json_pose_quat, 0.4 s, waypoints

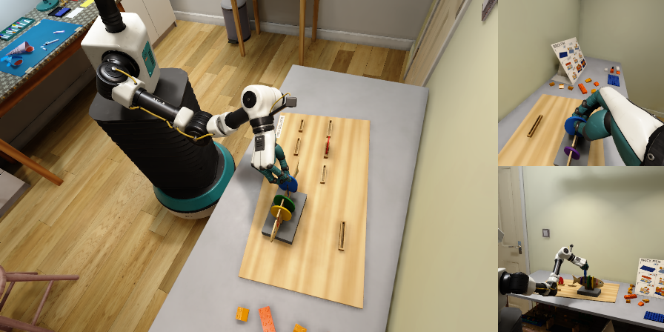R 628 -501 220, 48 -27 -84, -34 -93 11, 0, tips 14 37 124, 25 50 125, 5 52 125, -10 43 56, -22 42 51. Base. Camera 641 -863 864, -15 52 -84, 99 7 -14
{"arm": {"position": [0.628, -0.501, 0.220], "rotation": [0.101, 0.946, -0.152, 0.268], "gripper": 0.000, "thumb": [0.014, 0.037, 0.124], "index": [0.025, 0.050, 0.125], "middle": [0.005, 0.052, 0.125], "ring": [-0.010, 0.043, 0.056], "little": [-0.022, 0.042, 0.051]}, "base": [0.000, 0.000, 0.000]}

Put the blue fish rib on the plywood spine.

{"arm": {"position": [0.630, -0.501, 0.206], "rotation": [0.100, 0.950, -0.151, 0.255], "thumb": [0.016, 0.055, 0.117], "index": [0.021, 0.041, 0.121], "middle": [0.005, 0.042, 0.119], "ring": [-0.011, 0.044, 0.055], "little": [-0.021, 0.042, 0.051]}}
